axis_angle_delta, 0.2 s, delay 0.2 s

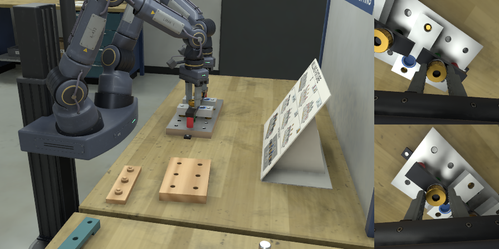R 432 -8 102, 0 0 -100, -76 65 0, 39. L 423 188 102, 0 0 -100, -50 87 0, 32. Base. Camera 741 -1312 559, -23 90 -38, 97 25 1

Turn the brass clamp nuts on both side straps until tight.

right position: 0.0 0.0 -0.1; rotation: -0.09 0.07 -0.99 1.5; gripper: 4.5
left position: 0.0 0.1 0.0; rotation: 0.02 -0.02 -1.00 2.1; gripper: 4.7
base: 0.0 0.0 0.0
